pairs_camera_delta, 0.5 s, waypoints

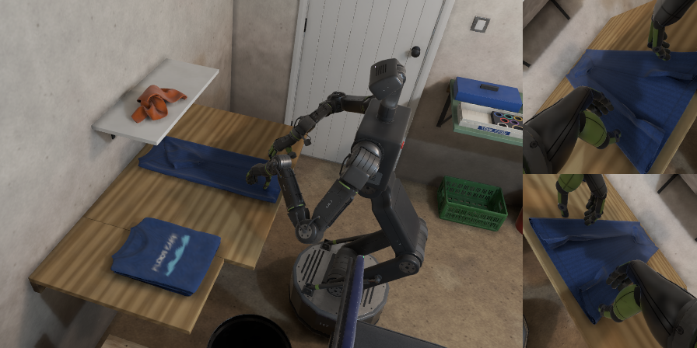R 90 -63 2040, -7 75 66, -98 6 -18, 41, tips 15 19 125, 21 75 125, 4 75 126, -12 75 122, -28 77 109. L -6 41 1895, -9 74 66, 73 50 -46, 39, tips 15 -20 124, 21 -74 125, 4 -74 125, -13 -75 122, -28 -77 109. Base. Camera 1327, 7 -76 -65

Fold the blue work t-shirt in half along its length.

R: position x=+6 y=+8 z=+7 rotation rx=-1.5 ry=+9.1 rz=+9.7 grip=+1 thumb thumb_x=+0 thumb_y=+0 thumb_z=+0 index index_x=+0 index_y=+0 index_z=+0 middle middle_x=+0 middle_y=+0 middle_z=+0 ring ring_x=-1 ring_y=+0 ring_z=-1 little little_x=+0 little_y=+0 little_z=+0 | L: position x=+41 y=+25 z=+4 rotation rx=+0.4 ry=-6.3 rz=-5.2 grip=-1 thumb thumb_x=+0 thumb_y=+0 thumb_z=+0 index index_x=+0 index_y=+0 index_z=+0 middle middle_x=+0 middle_y=+1 middle_z=+0 ring ring_x=+0 ring_y=+0 ring_z=+0 little little_x=+0 little_y=+0 little_z=+0 | base forward=+0 left=+0 turn_left=+0.0
